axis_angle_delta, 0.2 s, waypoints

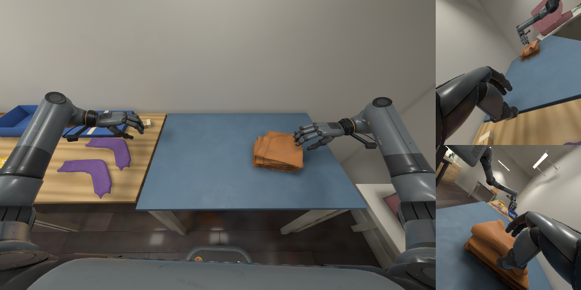R 530 -346 876, -1 50 -87, -1 87 50, 61, tips 16 8 123, 27 85 125, 6 86 124, -16 86 121. L 557 375 891, 14 -40 -91, -32 85 -42, 39, tips 17 -19 123, 26 -75 125, 6 -75 125, -15 -75 121. Base. Head 2 50. Camera 127 3 1340, 64 2 -77, 3 -100 0

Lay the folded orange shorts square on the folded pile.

right position: -0.3 -1.1 1.5; rotation: -0.55 -0.02 -0.83 3.6; gripper: 6.5; thumb: 0.0 -0.3 0.0; index: 0.0 0.3 0.0; middle: 0.0 0.3 0.0; ring: 0.0 0.3 0.0
left position: 0.0 0.0 0.0; gripper: 3.9; thumb: 0.0 0.0 0.0; index: 0.0 0.0 0.0; middle: 0.0 0.1 0.0; ring: 0.0 0.0 0.0
base: 0.0 0.0 0.0
